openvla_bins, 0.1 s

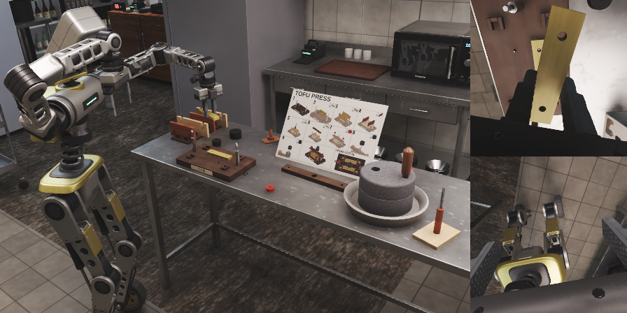R -371 -163 1491, 6 89 45, -19 45 -87, 110. L -105 -181 1942, 6 89 45, 83 -29 47, 27. Base. Camera 1760, -6 -89 -45

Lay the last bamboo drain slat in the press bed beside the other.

128 128 128 128 128 128 255 129 140 126 128 123 126 37 128 128 128
